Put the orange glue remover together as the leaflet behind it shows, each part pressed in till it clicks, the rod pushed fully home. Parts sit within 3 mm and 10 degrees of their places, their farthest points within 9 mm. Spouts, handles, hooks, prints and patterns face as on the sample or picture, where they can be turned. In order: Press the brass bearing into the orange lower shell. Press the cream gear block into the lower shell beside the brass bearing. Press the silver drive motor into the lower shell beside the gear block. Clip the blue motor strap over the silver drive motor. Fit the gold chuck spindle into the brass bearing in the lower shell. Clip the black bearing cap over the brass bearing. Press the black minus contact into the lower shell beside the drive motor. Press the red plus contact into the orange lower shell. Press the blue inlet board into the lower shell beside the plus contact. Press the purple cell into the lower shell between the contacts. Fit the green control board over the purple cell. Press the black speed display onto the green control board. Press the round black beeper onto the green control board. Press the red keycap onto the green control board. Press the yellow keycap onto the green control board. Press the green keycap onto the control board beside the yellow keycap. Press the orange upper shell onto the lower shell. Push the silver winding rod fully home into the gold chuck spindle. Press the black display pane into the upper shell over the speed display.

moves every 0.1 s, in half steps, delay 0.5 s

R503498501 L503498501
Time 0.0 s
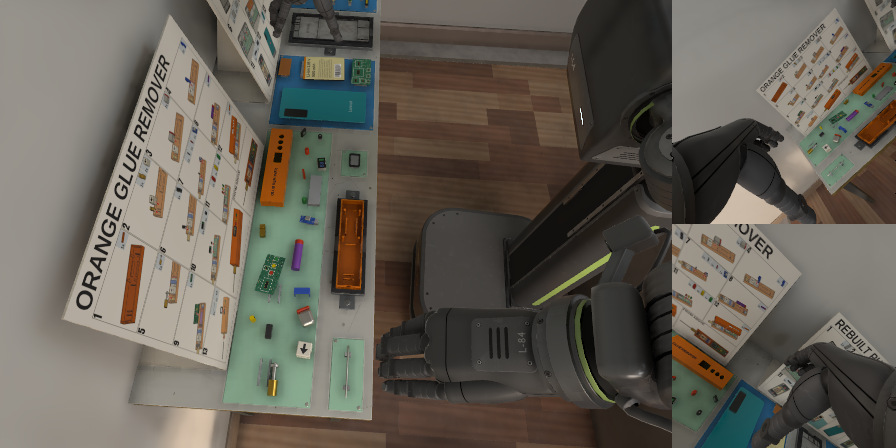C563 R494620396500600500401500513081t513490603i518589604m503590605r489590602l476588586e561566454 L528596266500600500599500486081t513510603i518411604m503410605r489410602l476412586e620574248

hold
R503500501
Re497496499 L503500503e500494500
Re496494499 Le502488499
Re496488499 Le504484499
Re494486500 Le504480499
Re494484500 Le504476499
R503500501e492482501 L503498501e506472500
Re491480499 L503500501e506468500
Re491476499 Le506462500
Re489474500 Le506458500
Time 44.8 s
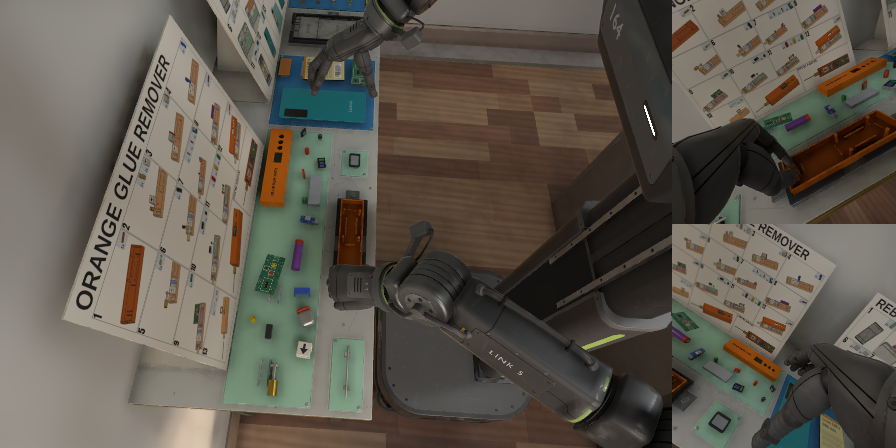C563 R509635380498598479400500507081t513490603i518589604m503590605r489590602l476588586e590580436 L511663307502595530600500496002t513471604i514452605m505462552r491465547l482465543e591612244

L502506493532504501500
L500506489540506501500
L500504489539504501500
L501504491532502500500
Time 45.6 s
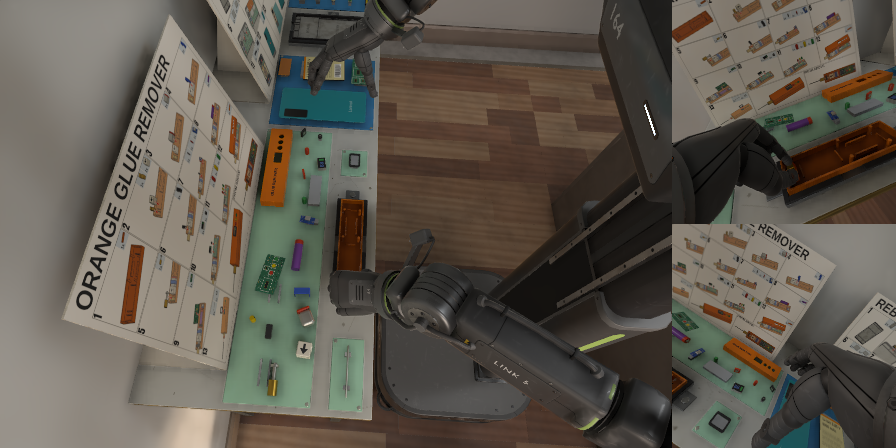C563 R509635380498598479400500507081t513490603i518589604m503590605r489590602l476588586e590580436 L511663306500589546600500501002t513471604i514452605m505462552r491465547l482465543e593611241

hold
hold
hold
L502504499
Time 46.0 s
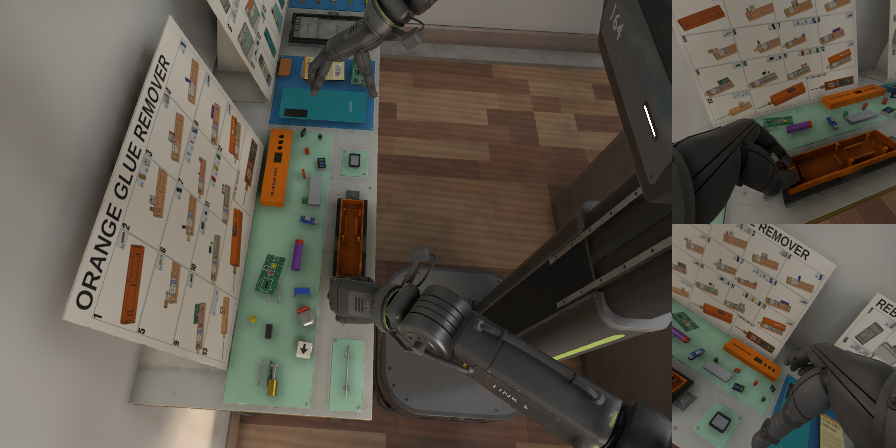C563 R509635380498598479400500507081t513490603i518589604m503590605r489590602l476588586e590580436 L511664306500585553600500501002t513471604i514452605m505462552r491465547l482465543e592610238

L502506499
L502510499
L500512500
L501512502
hold
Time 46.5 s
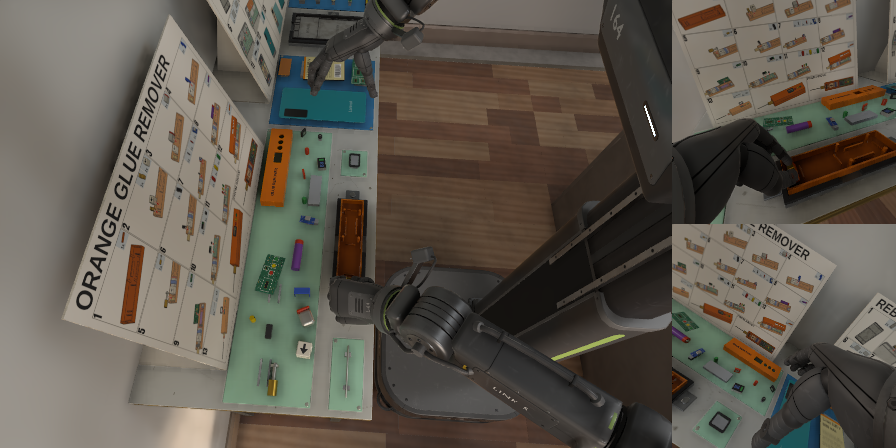C563 R509635380498598479400500507081t513490603i518589604m503590605r489590602l476588586e590580436 L511664306500585553600500500002t513471604i514452605m505462552r491465547l482465543e592610237

hold
hold
L501512504
L501514504
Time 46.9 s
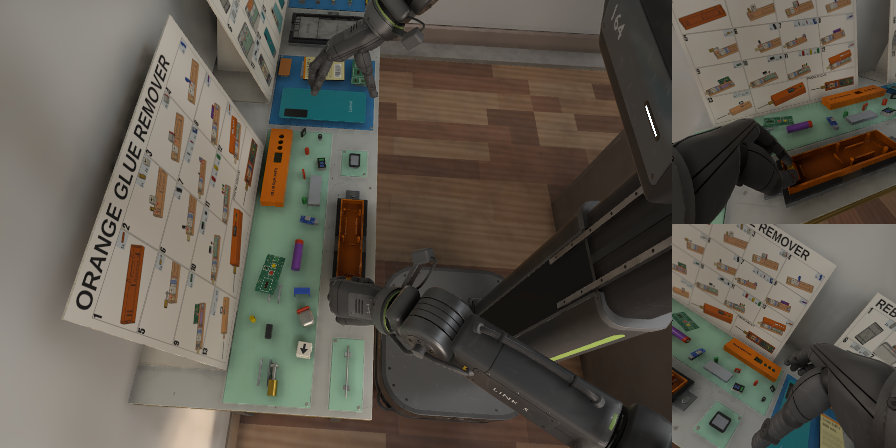C563 R509635380498598479400500507081t513490603i518589604m503590605r489590602l476588586e590580436 L511664306500584554600500500002t513471604i514452605m505462552r491465547l482465543e592610237

L501518504
L501520504
L501522504
hold
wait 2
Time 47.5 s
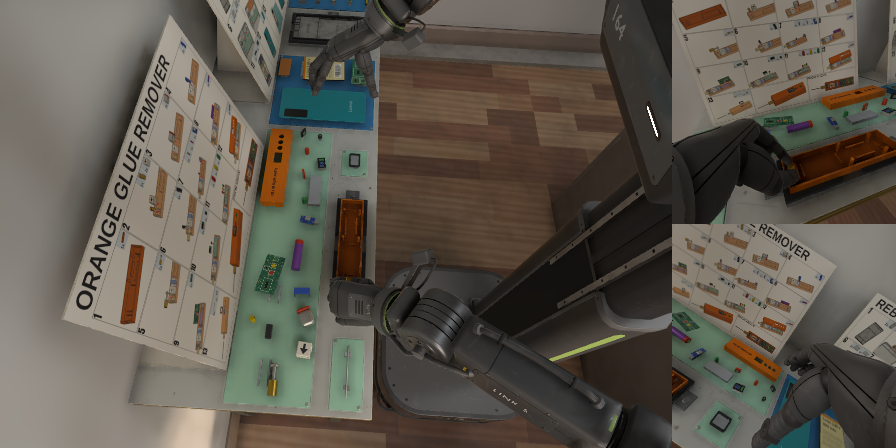C563 R509635380498598479400500507081t513490603i518589604m503590605r489590602l476588586e590580436 L511664306500584554600500500002t514471604i514451605m505462552r491465547l482465543e591610237

L502522506
hold
L503526508
L501530508
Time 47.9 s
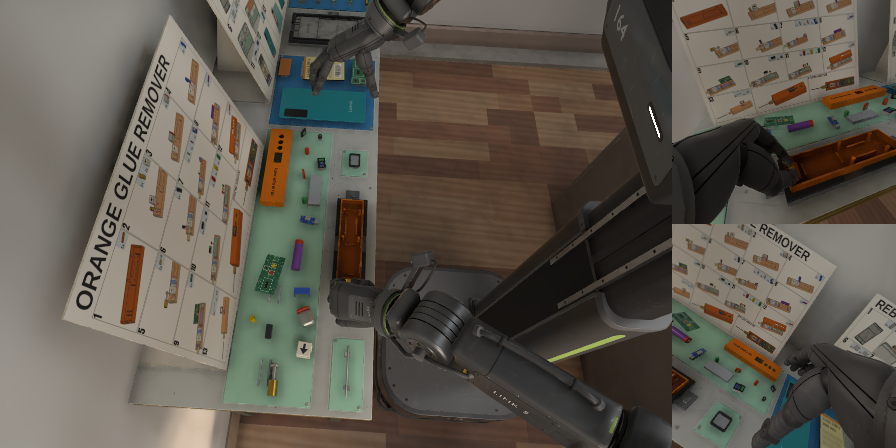C563 R509635379498598479400500507081t513490603i518589604m503590605r489590602l476588586e590580436 L511664305499584554600501500002t514471604i514451605m505462552r491465547l482465543e591610237

hold
L501532508
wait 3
L501518508
L501508510
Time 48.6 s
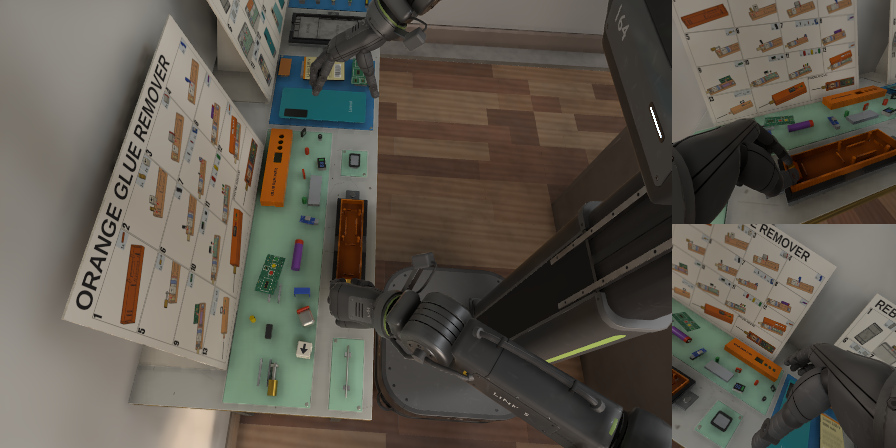C563 R510635379498598479400500507081t513490603i518589604m503590605r489590602l476588586e590580436 L511664305499584555600501500002t515471603i515451605m505462552r491465547l482465543e591610237

L501504508
hold
hold
hold
L502508506
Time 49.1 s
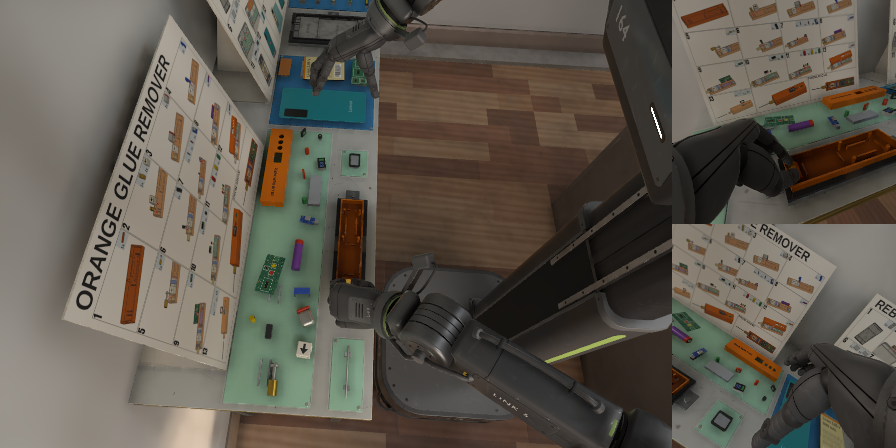C563 R510635379498598479400500507081t513490603i518589604m503590605r489590602l476588586e590580436 L511664305499584555600501500002t515471603i515451605m505462552r491465547l482465543e591610237

hold
hold
hold
L502506506
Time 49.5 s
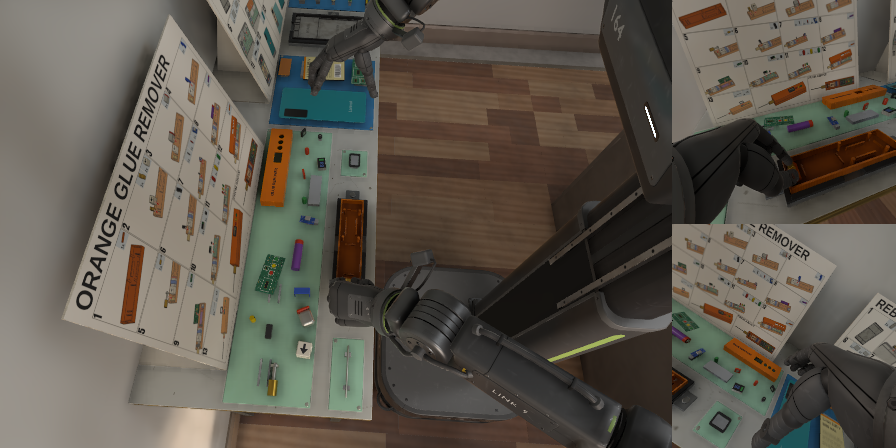C563 R509635380498598479400500507081t513490603i518589604m503590605r489590602l476588586e590580436 L510664305500584554600500500002t514471604i514452605m505462552r491465547l482465543e592610237

L502502506496500499500
L502496506489500500500
L502494506478500499500
L502492506470500500500
L502492506462498501500
L502492506456498501500
L501494508453500499500
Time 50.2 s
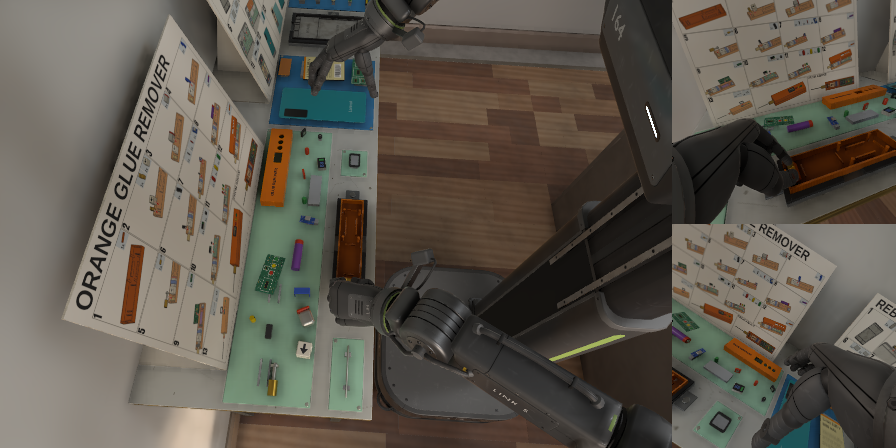C563 R509635380498598479400500507081t513490603i518589604m503590605r489590602l476588586e590580436 L511664306500585553600500500002t513471604i514452605m505462552r491465547l482465543e592610238

L501494508451500500500e489514555
L501496508451500500500e477514544
L501496508451500500500e466512535
L501496508451500500500e464512536
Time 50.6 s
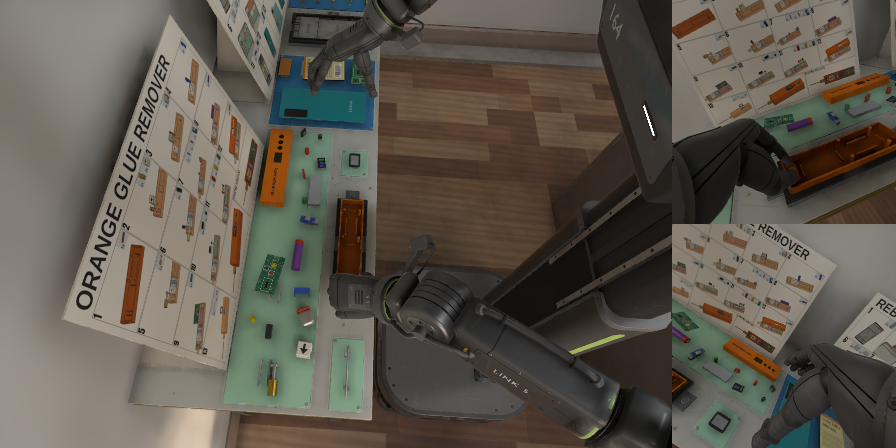C563 R509635380498598479400500507081t513490603i518589604m503590605r489590602l476588586e590580436 L511663306500591542600500500002t513471604i514452605m505462552r491465547l482465543e593611242

L501496508456500501500
L500496506464500500500
L501496504477500500500
L503498501
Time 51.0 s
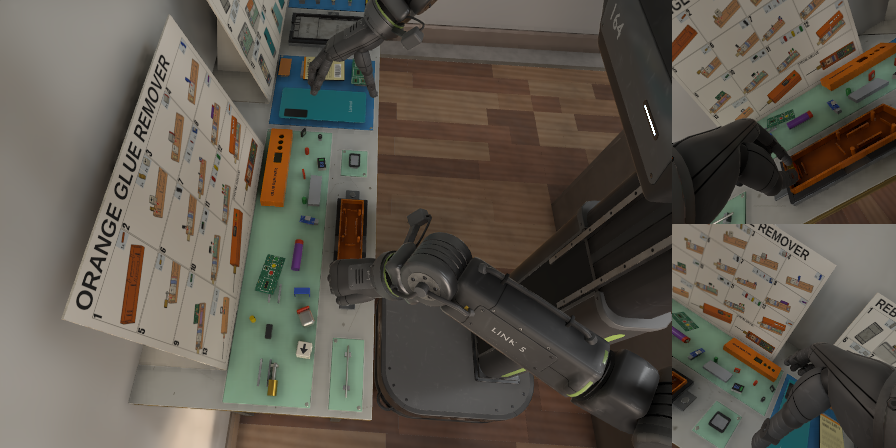C563 R509635380498598479400500507081t513490603i518589604m503590605r489590602l476588586e590580436 L511663307500598517600500500002t513471604i514452605m505462552r491465547l482465543e592613251

L502500499494500500500
L502500499
hold
hold
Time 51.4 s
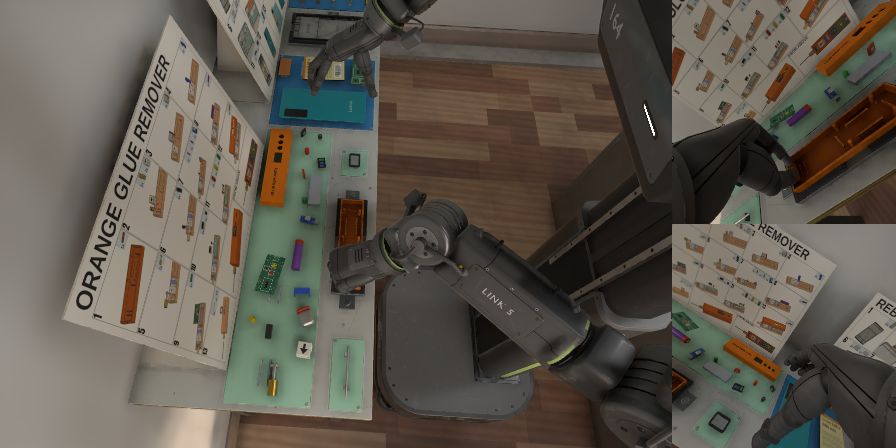C563 R509635380498598479400500507081t513490603i518589604m503590605r489590602l476588586e590580436 L510662308500600491600500501002t513471604i514452605m505462552r491465547l482465543e587615257

hold
hold
hold
hold
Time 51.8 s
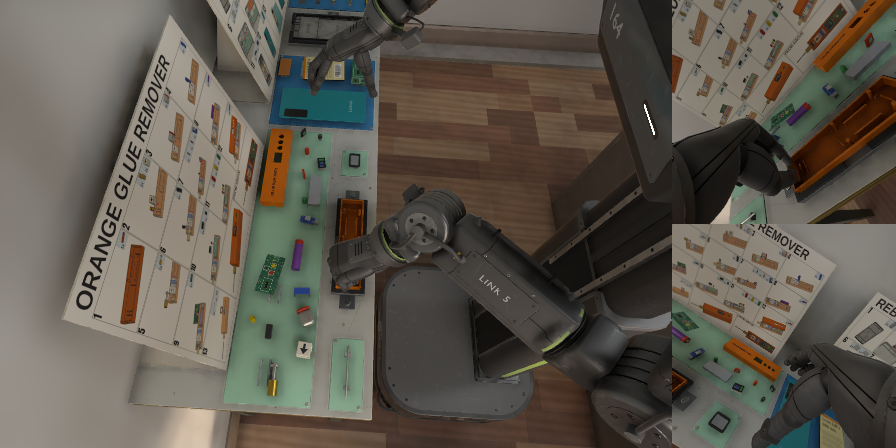C563 R509635380498598479400500507081t513490603i518589604m503590605r489590602l476588586e590580436 L511662308500599487600500501002t513471604i514452605m505462552r491465547l482465543e587615258

L501500496504498501500
L501502496511494500500
L501502496517492500500
L501504497522490501500
L501502497522492501500
L501502497522494501500
L501500497518494502500e504498480
L502500495515494501500
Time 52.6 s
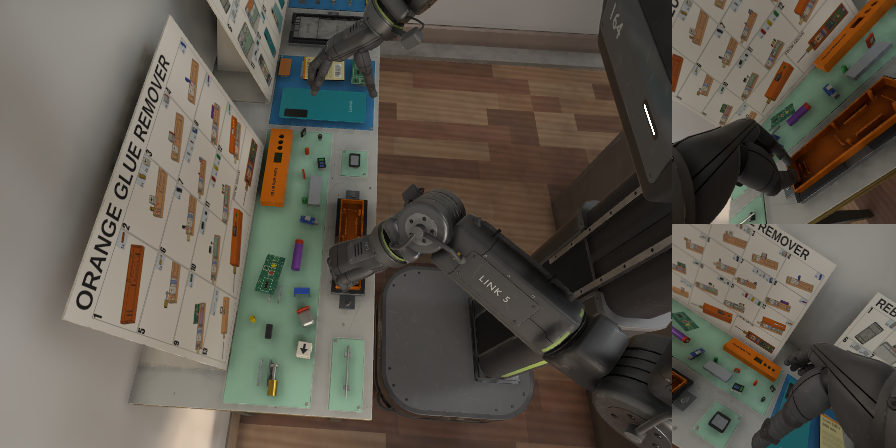C563 R509635380498598479400500507081t513490603i518589604m503590605r489590602l476588586e590580436 L510662308500599489600500502002t513471604i514452605m505462552r491465547l482465543e587615258

L502500495513494502500
L502500495513494502500
L502500495513496502500
L502500495513502502500
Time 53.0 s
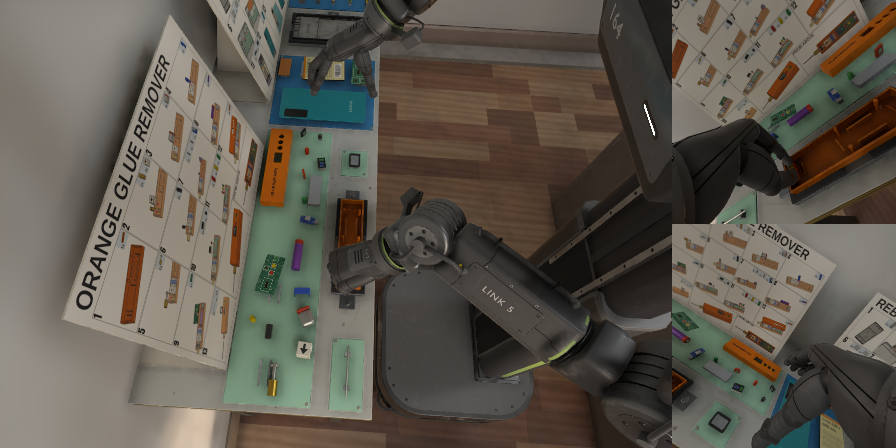C563 R509635380498598479400500507081t513490603i518589604m503590605r489590602l476588586e590580436 L510663308500600500600500506002t513471604i514452605m505462552r491465547l482465543e589615257

L502500495513508502500e495494468
L501500496513514500500
L500500494513512500500
L500502494513506500500
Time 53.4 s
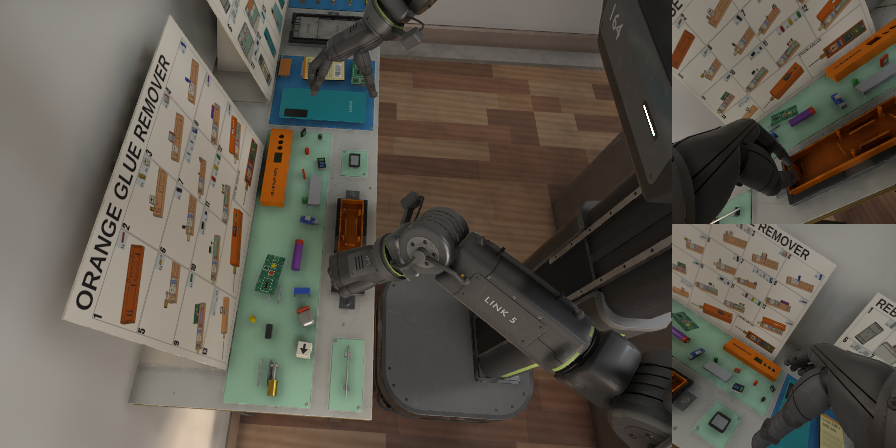C563 R509635380498598479400500507081t513490603i518589604m503590605r489590602l476588586e590580436 L510663308499600508600500509002t512471604i514452605m505462552r491465547l482465543e589615254

L502502493513500502500
L502502493515496501500
L502502495513496502500
L502502495511496500500
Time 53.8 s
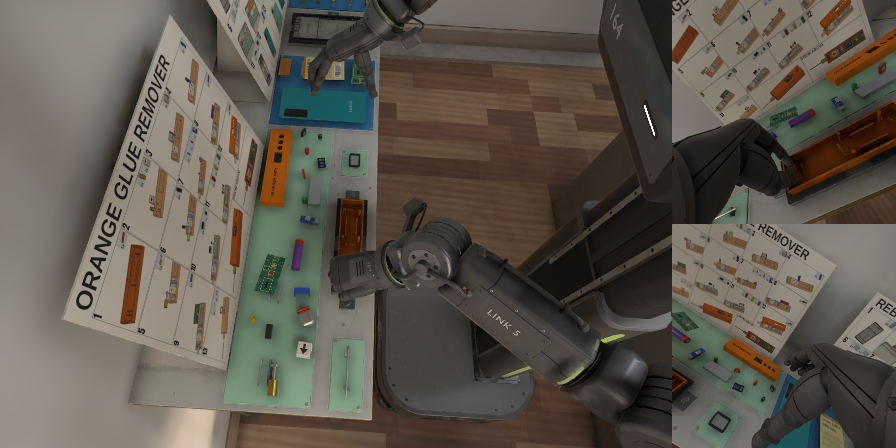C563 R509635380498598479400500507081t513490603i518589604m503590605r489590602l476588586e590580436 L511663308499599514600500507002t512471604i514452605m505462552r491465547l482465543e589614250

hold
hold
L501500497
hold
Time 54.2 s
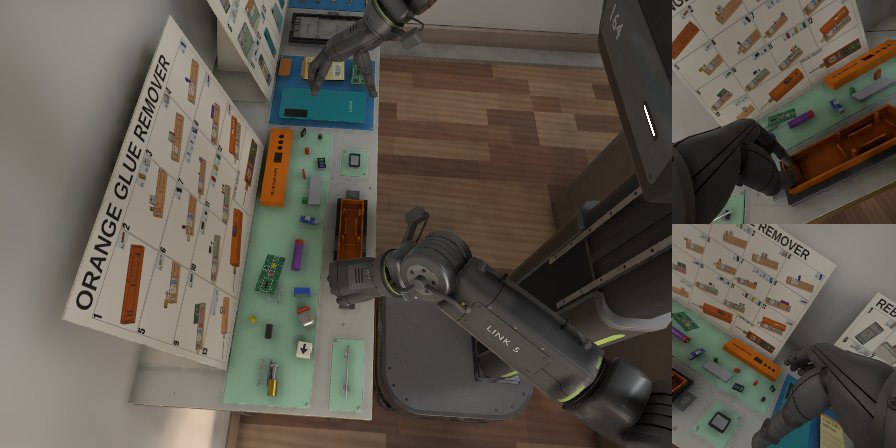C563 R509635380498598479400500507081t513490603i518589604m503590605r489590602l476588586e590580436 L510664307499598521600500504002t512471604i514452605m505462552r491465547l482465543e589613247

hold
hold
hold
L501502497
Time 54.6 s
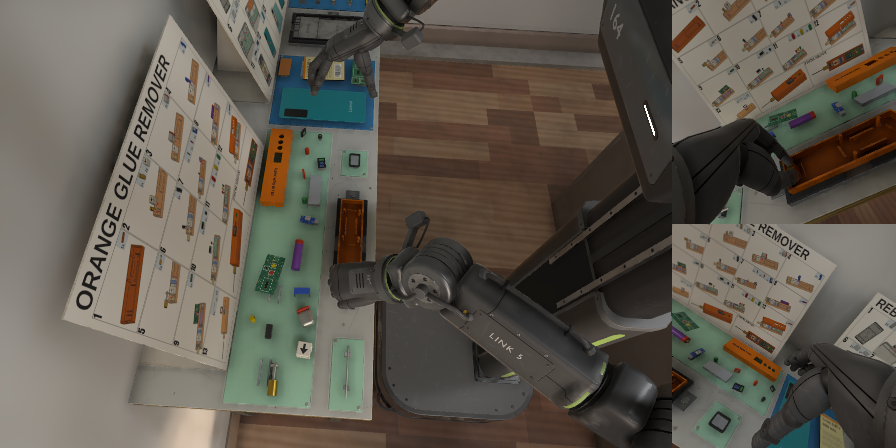C563 R509635380498598479400500507081t513490603i518589604m503590605r489590602l476588586e590580436 L510664307499597526600500506002t513471604i514452605m505462552r491465547l482465543e590613246

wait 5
L501504497
hold
L501508497
L501510497
L501512497
L501514497
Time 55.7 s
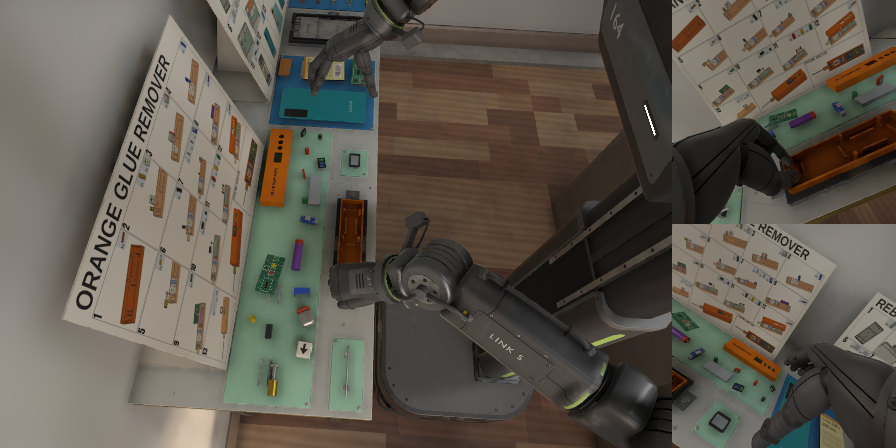C563 R509635380498598479400500507081t513490603i518589604m503590605r489590602l476588586e590580436 L510664307499597526600500506002t513471604i514452605m505462552r491465547l482465543e590613246

L501514497500500500500
hold
hold
hold
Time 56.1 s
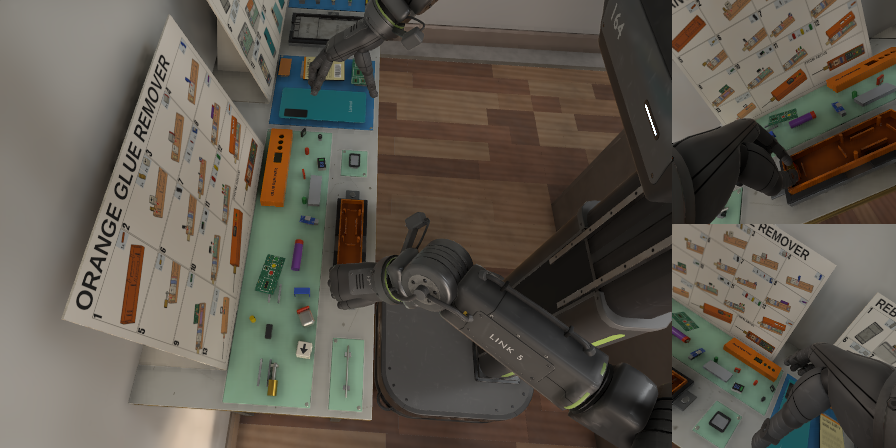C563 R509635380498598479400500507081t513490603i518589604m503590605r489590602l476588586e590580436 L510664307498597526600500506002t513471604i514452605m505462552r491465547l482465543e590613246

L502514499
L502516499
L502520499
hold
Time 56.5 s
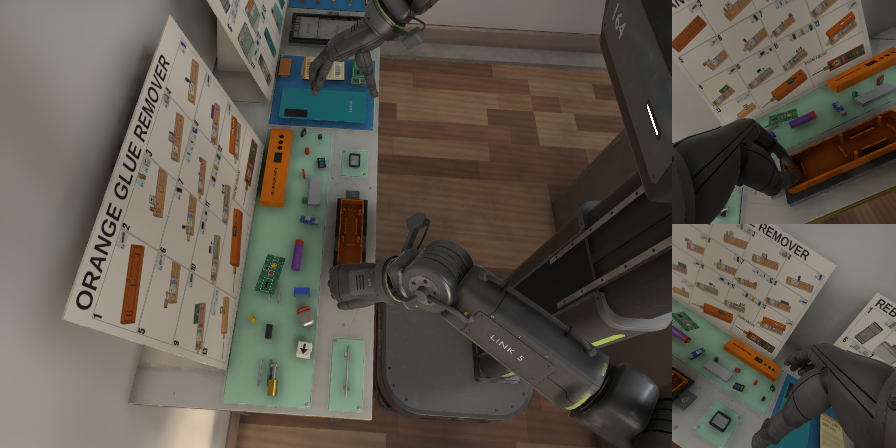C563 R509635380498598479400500507081t513490603i518589604m503590605r489590602l476588586e590580436 L510664307498596526600501506002t513472604i514452605m505462552r491465547l482465543e590613246

L501520497
hold
hold
hold
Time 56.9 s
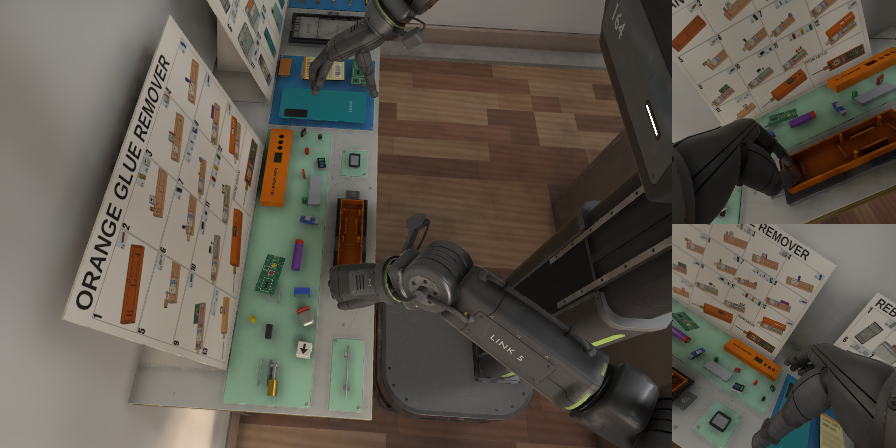C563 R509635380498598479400500507081t513490603i518589604m503590605r489590602l476588586e590580436 L510664307498596526600501506002t513472604i514452605m505462552r491465547l482465543e590613246

L501512497
L502504499
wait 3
L501504497
hold
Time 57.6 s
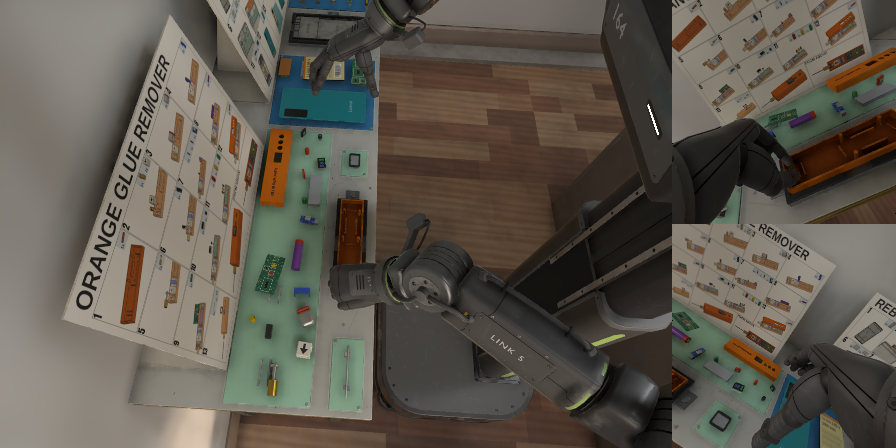C563 R509635380498598479400500507081t513490603i518589604m503590605r489590602l476588586e590580436 L510664307498596526600501506002t514472604i514452605m505462552r491465547l482465543e590613246

hold
L501500497
hold
hold
hold
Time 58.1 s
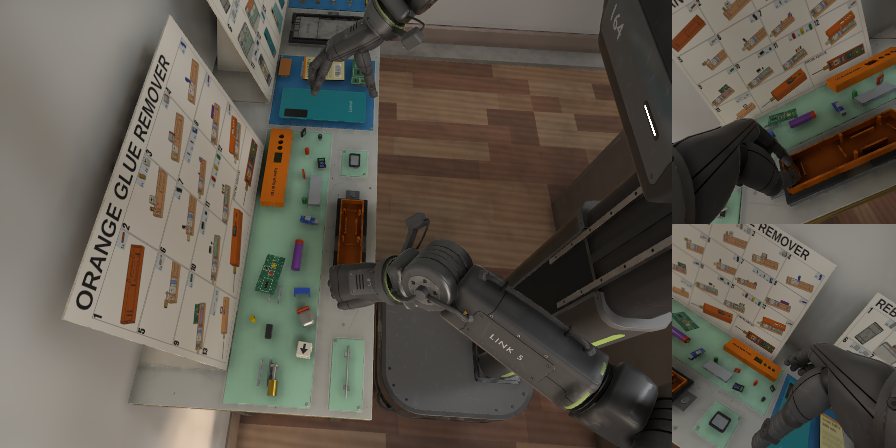C563 R509635380498598479400500507081t513490603i518589604m503590605r489590602l476588586e590580436 L510664307498597526600500506002t513472604i514452605m505462552r491465547l482465543e590613246

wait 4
Lr500499500
Lt500492498i500507497m500500501l500500501
L502502499t500497499i500501499m500501504r500500501l501502502
Lt500503500i499495500m500501508r500501505l501501504
Lt500504500i499494500m500501505r500502507l501502506
Lt500505501i499493501m500500503r500501506
Lt499506501m500500502r500501504
L501498497t499506501i499496501r500500502l500500501
L501490497t499506501m500500502l500500501
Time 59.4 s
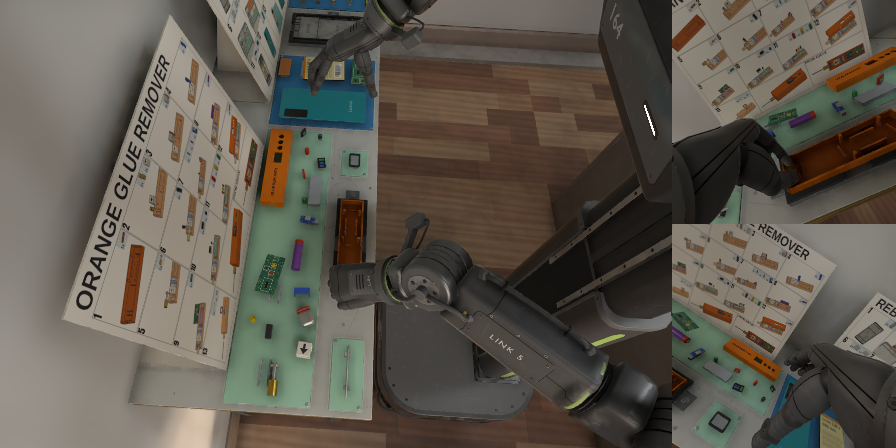C563 R509635380498598479400500507081t513490603i518589604m503590605r489590602l476588586e590580436 L510664307498597526600500506002t513472604i514451605m505463555r491465548l482466544e590613246

L497480492502502499500i499496501m500500502
L492470484
L482468462504506501500t500499500i500499500
L469472437509508501500i500501500
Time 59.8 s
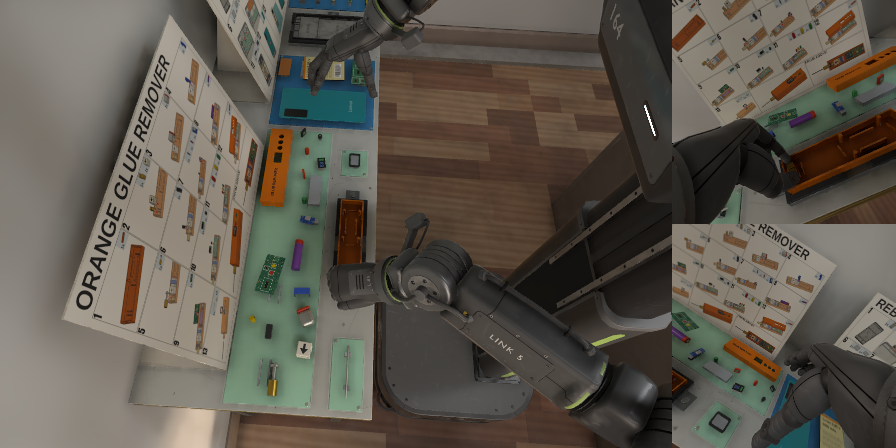C563 R509635380498598479400500507081t513490603i518589604m503590605r489590602l476588586e590580436 L510664307498597526600500506006t513474604i513447605m506464560r491466555l482467549e590613246

L456482410513512502500t500498500
L445490390517514500500
L439496379517516500500
L437498376519516500500
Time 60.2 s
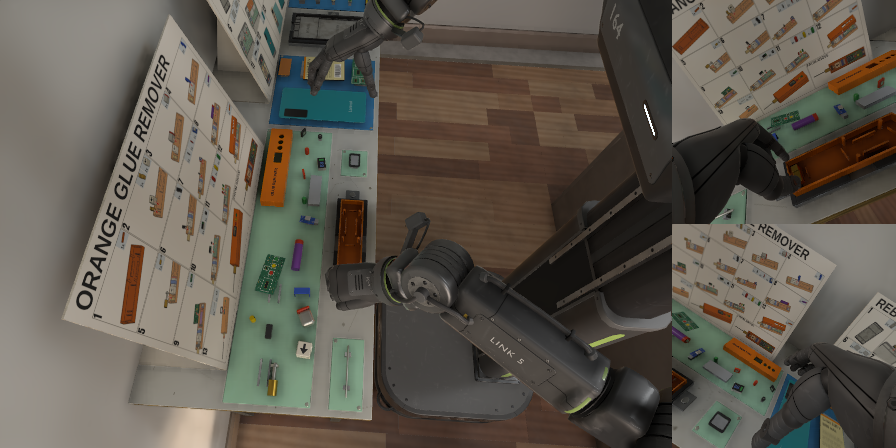C563 R509635380498598479400500507081t513490603i518589604m503590605r489590602l476588586e590580436 L510661305499596526600500505012t512479605i512444606m506464562r491466556l482467550e590612245

L441498387517514500500
L452496405515510499500
L465496430
L480496456
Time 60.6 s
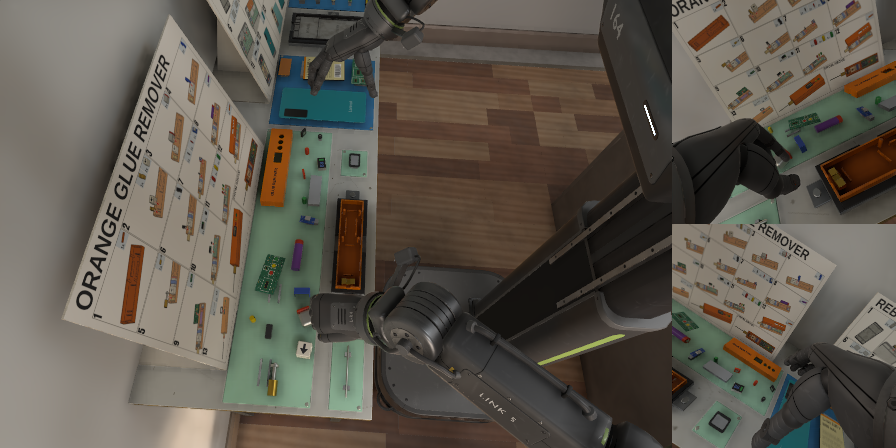C563 R509635380498598479400500507081t513490603i518589604m503590605r489590602l476588586e590580436 L503659293501595533600500499010t512477605i513444606m506464562r491466556l482467550e585608232

L490498478503502501500
hold
hold
hold
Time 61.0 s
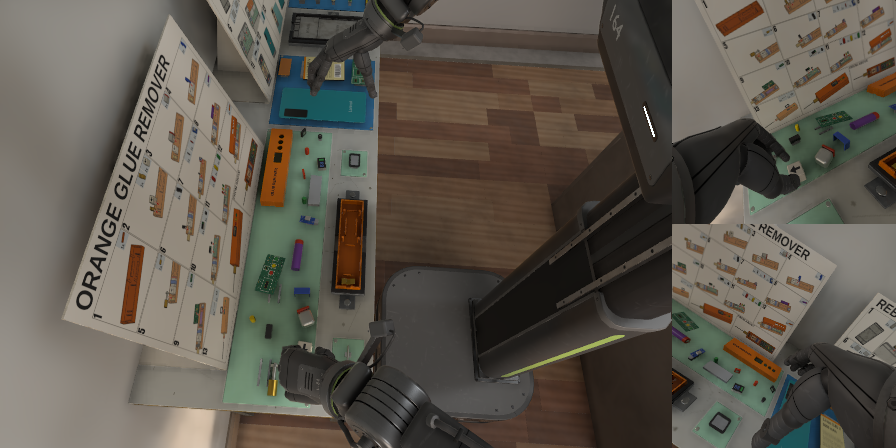C563 R509635380498598479400500507081t513490603i518589604m503590605r489590602l476588586e590580436 L495659276504591541600500491010t512477605i513444606m506464562r491466556l482467550e575598215

hold
hold
hold
hold
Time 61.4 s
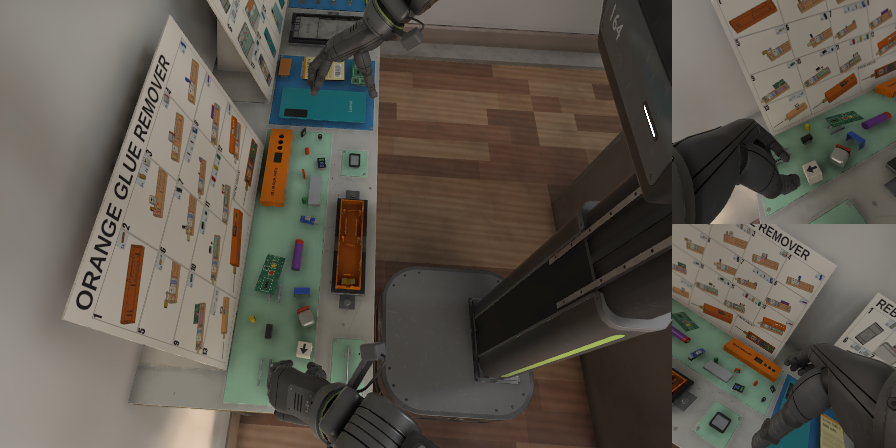C563 R509635380498598479400500507081t513490603i518589604m503590605r489590602l476588586e590580436 L492659272504591542600500490010t512477605i513444606m506464562r491466556l482467550e572594211

L504498501
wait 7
L501500504t500499500i500501500
L503500508
L503502520
L506506534
L506512540500498500500
L504518537
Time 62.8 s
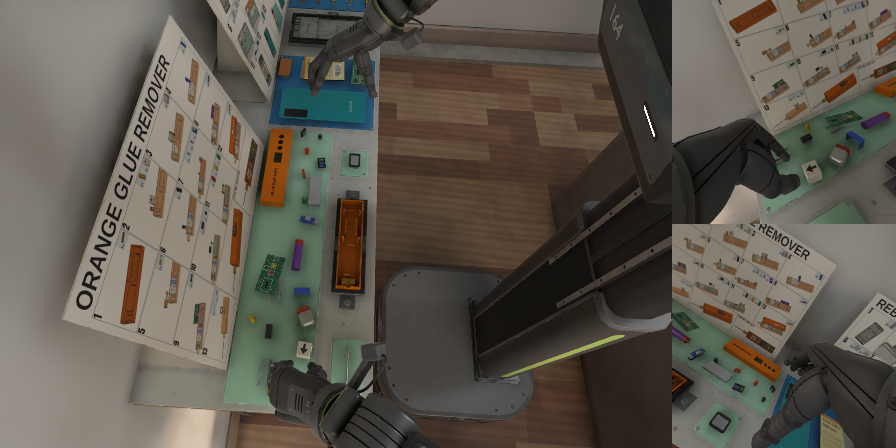C563 R509635380498598479400500507081t513490603i518589604m503590605r489590602l476588586e590580436 L493659272504591542600500490010t512477605i513444606m506464562r491466556l482467550e572594211

L504522524
L503522514
L502518506
hold
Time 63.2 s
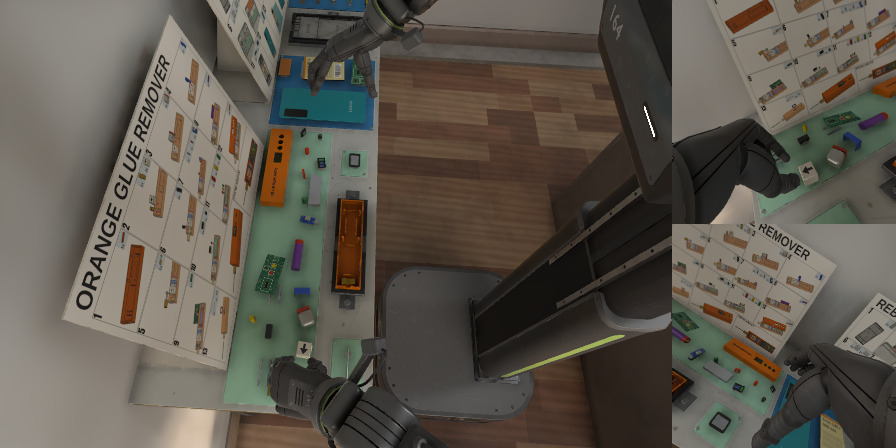C563 R509635380498598479400500507081t513490603i518589604m503590605r489590602l476588586e590580436 L493659275504591542600500490009t512476605i513445606m506464562r491466556l482467550e573595213

hold
hold
hold
Lt500497500i500505500
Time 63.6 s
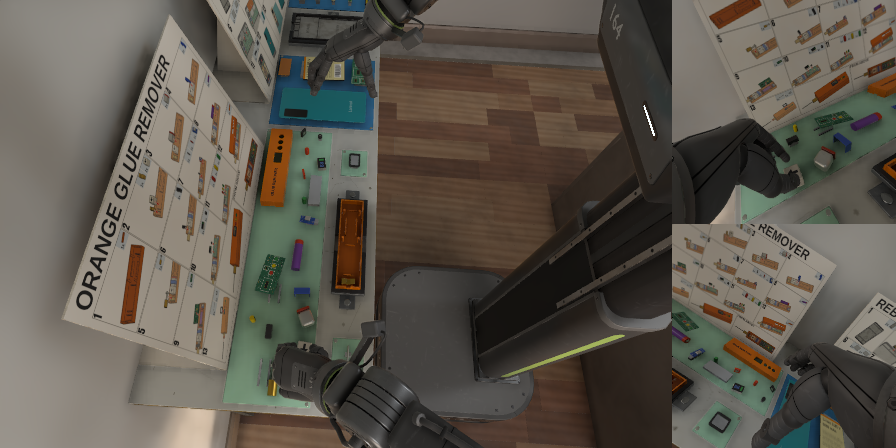C563 R509635380498598479400500507081t513490603i518589604m503590605r489590602l476588586e590580436 L493662279504591542600500491009t512476605i513445606m506464562r491466556l482467550e573599217

Lt501497499i501505499
Lt501492498i502510497m500500499r500500498l500500499
Lt500499500i500503500m499500500r500501500l500499500
Lt500497499i500504499r500500499
Lt501493498i501507498m500500498r500500498l501500498
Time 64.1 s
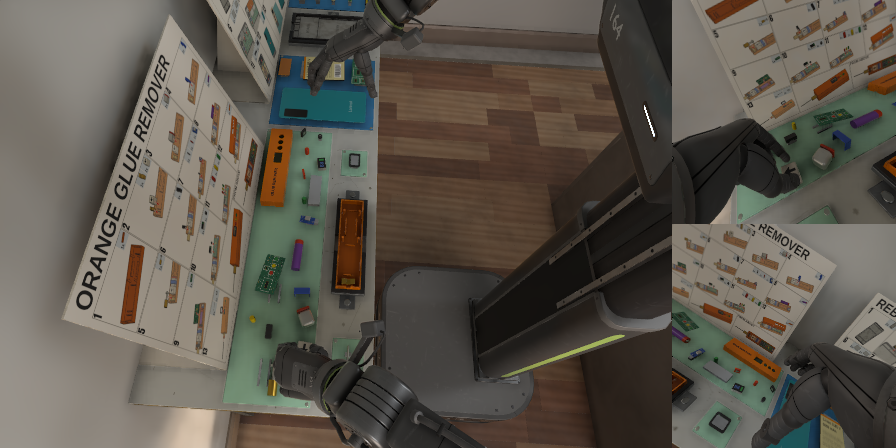C563 R509635380498598479400500507081t513490603i518589604m503590605r489590602l476588586e590580436 L493664280504591542600500491009t512476605i513445606m506464562r491466556l482467550e573600218

Lt500500501i500497501m500500501r500500501l501500500
L502500499r500500501
Ll500500501
Li499497500
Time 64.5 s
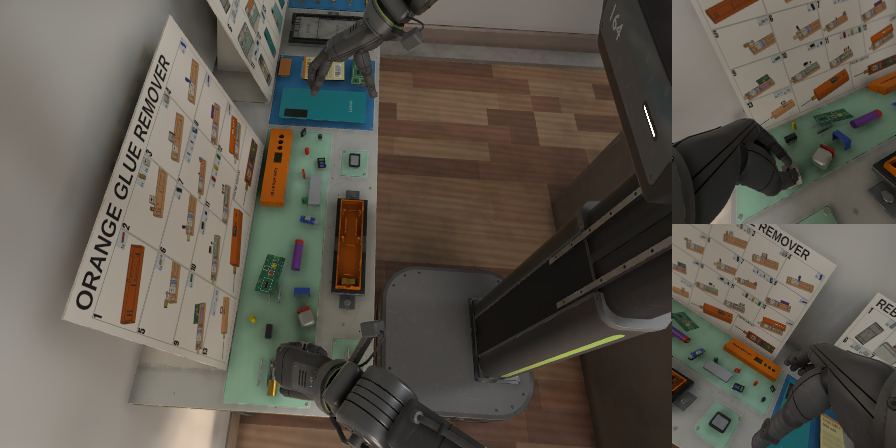C563 R509635380498598479400500507081t513490603i518589604m503590605r489590602l476588586e590580436 L493664280504591542600500491000t513471604i514453604m505464562r492466555l482467550e573600218

hold
Li499497501
Li499497501
Lt500498500i500499501
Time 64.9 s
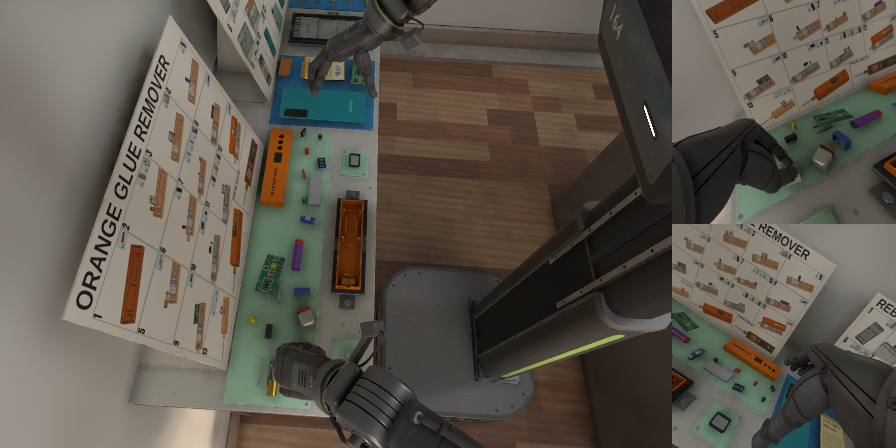C563 R509635380498598479400500507081t513490603i518589604m503590605r489590602l476588586e590580436 L493663280504591542600500491000t513469604i514453605m505464562r492467555l483467549e573600218

Li500500501
hold
Li500499500
hold
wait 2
